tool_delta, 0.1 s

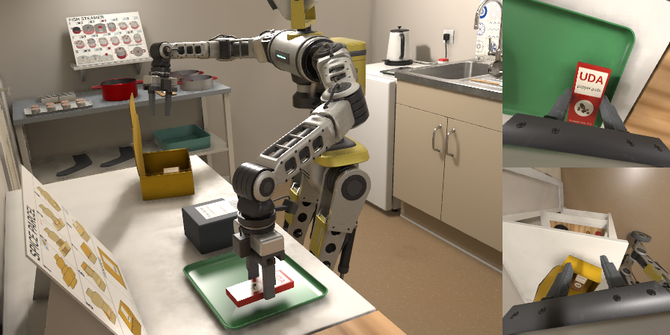R -344 411 1739, -10 96 -26, 71 25 66, 51. L -15 541 835, 0 100 1, 46 0 -89, 50. Base. Camera 1434, -2 34 94, 100 6 0

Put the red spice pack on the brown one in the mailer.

R500500500500500500500 L500499485500500500495 B500500500
